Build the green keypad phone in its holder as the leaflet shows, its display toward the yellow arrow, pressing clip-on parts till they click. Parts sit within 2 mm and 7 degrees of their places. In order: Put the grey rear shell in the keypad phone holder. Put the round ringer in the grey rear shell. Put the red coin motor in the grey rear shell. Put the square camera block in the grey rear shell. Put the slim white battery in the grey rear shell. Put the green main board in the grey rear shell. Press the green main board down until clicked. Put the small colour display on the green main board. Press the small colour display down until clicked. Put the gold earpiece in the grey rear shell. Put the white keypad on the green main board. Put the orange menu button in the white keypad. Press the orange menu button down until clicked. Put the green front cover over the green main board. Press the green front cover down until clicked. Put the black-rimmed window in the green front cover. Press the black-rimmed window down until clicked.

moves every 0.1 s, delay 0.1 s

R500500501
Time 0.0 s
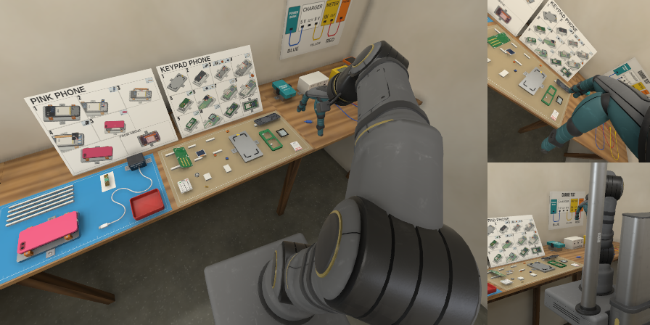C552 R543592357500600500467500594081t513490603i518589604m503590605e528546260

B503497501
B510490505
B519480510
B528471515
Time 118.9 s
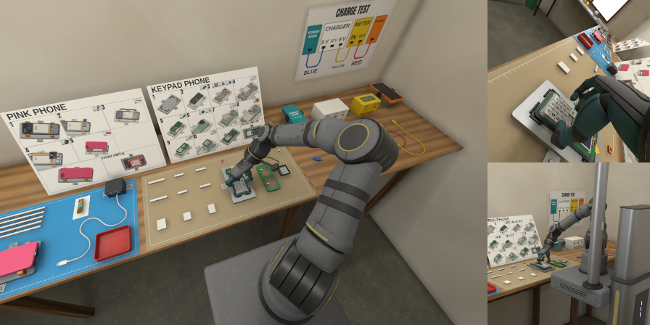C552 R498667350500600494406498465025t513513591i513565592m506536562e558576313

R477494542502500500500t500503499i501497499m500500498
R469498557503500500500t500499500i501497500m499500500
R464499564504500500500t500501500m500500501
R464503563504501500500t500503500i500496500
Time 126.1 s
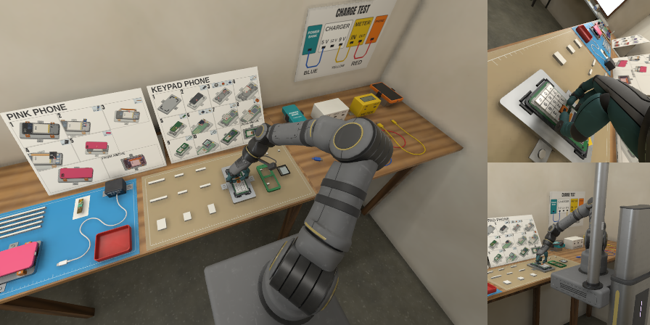C552 R496668355500600500406500467007t514525590i515553592m506536562e557577314

R499491503
hold
hold
hold
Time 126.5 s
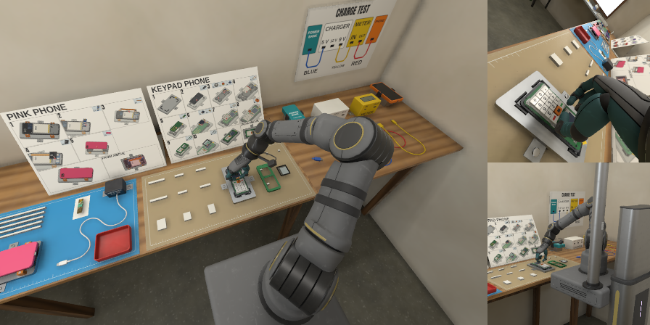C552 R496665356500600500406500467007t514525590i515553592m506536562e556576313

hold
R500502500t500504500i500495500
R500503499501500500500
R501505499t500504500i500495500
R501505499t500503500i500497500
R501505499
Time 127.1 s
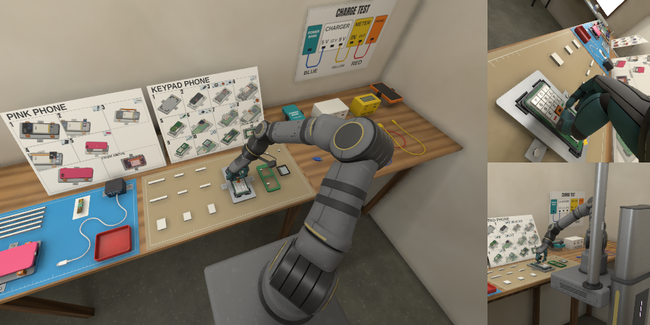C552 R496666355500600500406500467001t514529590i515549592m506536562e557576313

R500505499t500502500i500499500
R500505500t500500499i500497499
R500504500t500501500i500499500
R500504500t500501499i500498499
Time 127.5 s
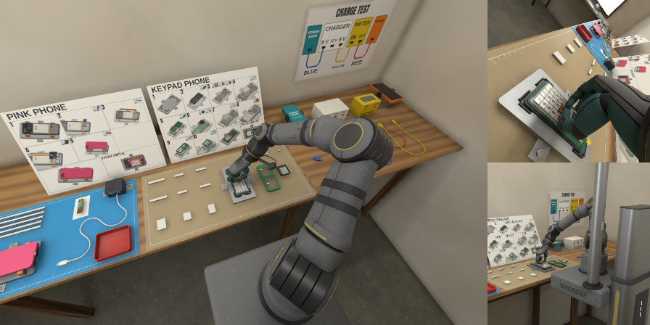C552 R496668355500600500406500467000t515531591i515547592m506536562e557577314

R500504500t500501500i500501500
hold
Rt500501501
R501500500t500499501
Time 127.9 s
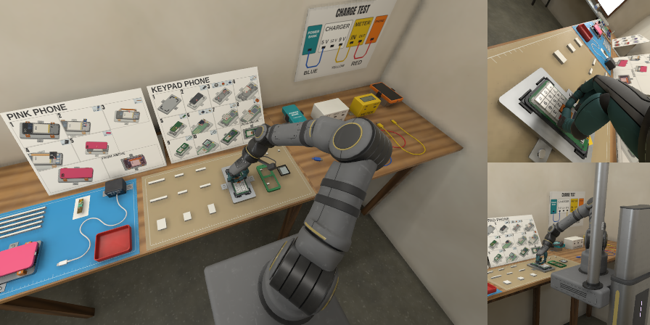C552 R496669355500600501406500467000t515532590i516546590m506536562e557577314

R500498500t500501500i500499500m500500499
R500492500t500502499i500498500m500500497
R500487500
R500488500t500499501i500501501m500500502
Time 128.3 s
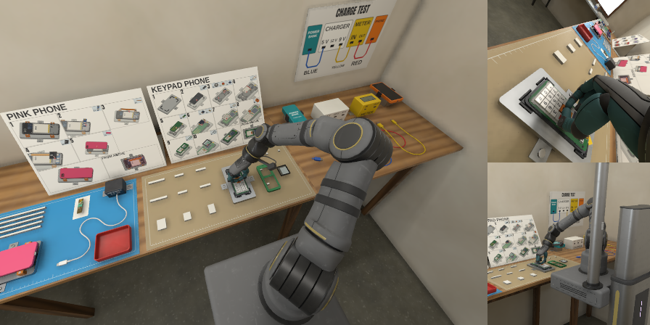C552 R496668355500600500406500467000t515533590i516545591m506536561e557577314

Rm500500502
hold
R500499501m500500501
hold
hold
